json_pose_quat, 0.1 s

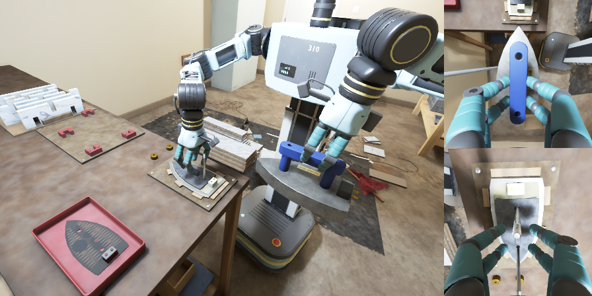R 537 -72 59, 1 0 -100, 98 17 1, 35, tips 19 -26 131, 19 25 131, -19 25 131, -19 -25 131. L 479 254 242, 4 -17 -99, -98 -20 0, 18, tips 19 18 130, 19 -17 130, -19 -17 130, -19 17 130. Base. Camera 866 359 491, -60 -57 -57, -71 70 5
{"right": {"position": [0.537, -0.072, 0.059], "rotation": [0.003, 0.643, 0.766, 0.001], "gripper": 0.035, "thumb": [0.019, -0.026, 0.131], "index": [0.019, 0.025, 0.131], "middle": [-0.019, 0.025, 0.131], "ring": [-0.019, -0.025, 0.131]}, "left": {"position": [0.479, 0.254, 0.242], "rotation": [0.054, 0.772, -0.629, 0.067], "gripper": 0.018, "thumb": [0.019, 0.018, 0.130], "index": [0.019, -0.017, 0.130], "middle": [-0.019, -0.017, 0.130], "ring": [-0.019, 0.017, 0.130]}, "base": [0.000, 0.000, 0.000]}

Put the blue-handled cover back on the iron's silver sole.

{"right": {"position": [0.537, -0.072, 0.120], "rotation": [0.002, 0.643, 0.766, 0.000], "gripper": 0.036, "index": [0.019, 0.026, 0.131], "middle": [-0.019, 0.026, 0.131], "ring": [-0.019, -0.026, 0.131]}, "left": {"position": [0.478, 0.254, 0.243], "gripper": 0.003, "thumb": [0.019, -0.016, 0.112], "index": [0.019, 0.032, 0.083], "middle": [-0.019, 0.032, 0.080], "ring": [-0.019, -0.032, 0.082]}}
